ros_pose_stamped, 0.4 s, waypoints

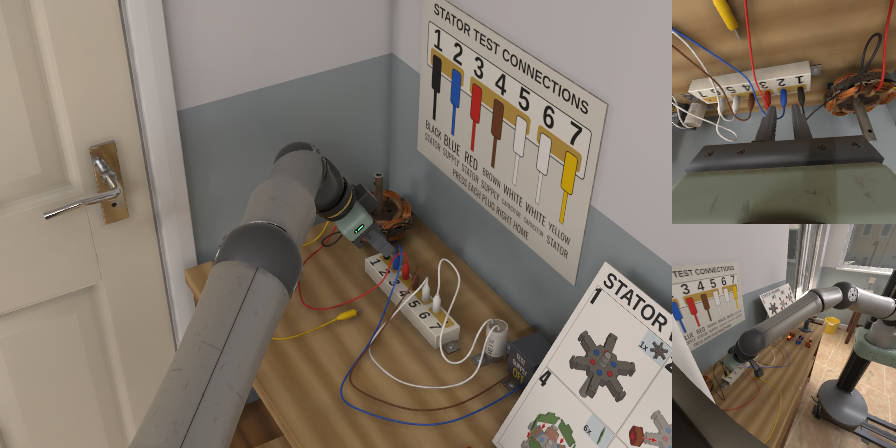R 564 -589 908, -8 -59 -80, 99 -10 -2, 21. Camera -467 28 1859, 71 -37 -60, -47 -88 -2
pose: {position: {x: 0.5643, y: -0.5890, z: 0.9080}, orientation: {x: 0.702, y: 0.639, z: -0.240, w: 0.202}}
gripper: {position: 0.0213}

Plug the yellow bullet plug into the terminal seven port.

pose: {position: {x: 0.5581, y: -0.5667, z: 0.9422}, orientation: {x: 0.477, y: 0.760, z: -0.335, w: 0.287}}
